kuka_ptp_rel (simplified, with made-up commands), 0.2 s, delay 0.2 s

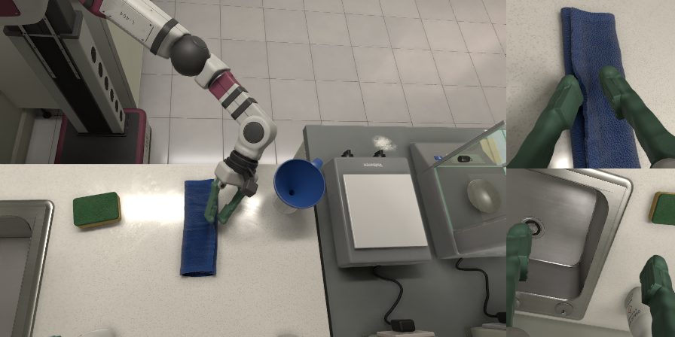R joints 105 0 17 -157 114 -152, 524 52 255, 0 0 -100, 0 100 0, 100. L joints 26 60 33 -74 69 -37, 531 511 64, 69 -39 -61, 3 -82 57, 18. Torso joints 774. Camera 717 487 796, -38 14 -92, 5 99 13

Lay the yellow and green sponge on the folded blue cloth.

R: PTP_REL {A1 -0.12, A2 -0.03, A3 0.34, A4 -0.02, A5 0.19, A6 0.11}
L: PTP_REL {A1 -0.06, A2 -0.01, A3 3.50, A4 -0.71, A5 3.10, A6 -4.17}
L: GRIP(67.1)
